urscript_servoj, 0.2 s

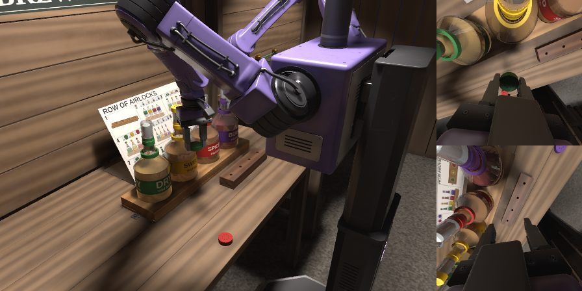R joints 151 24 35 127 -32 -59 130, 385 -128 262, 1 1 -100, -83 -56 -1, 63. L joints 137 28 40 126 -48 -60 53, 386 120 213, 0 0 -100, -54 -84 0, 39. Torso joints 746. Base. Camera -190 795 671, 52 -72 -46, -81 -58 -1
servoj([2.6368, 0.4171, 0.6025, 2.2090, -0.5529, -1.0215, 2.2707]) # right
rq_move(85) # right
servoj([2.3875, 0.4886, 0.6992, 2.1934, -0.8343, -1.0465, 0.9282]) # left
rq_move(148) # left
set_torso([0.746])
set_base([0.000, 0.000, 0.0000])

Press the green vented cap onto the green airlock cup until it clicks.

servoj([2.6888, 0.5316, 0.3936, 2.3611, -0.7469, -0.9099, 2.2381]) # right
servoj([2.5121, 0.5796, 0.7391, 2.1107, -0.5986, -1.2803, 0.8246]) # left
rq_move(175) # left
set_base([0.000, 0.000, 0.0004])
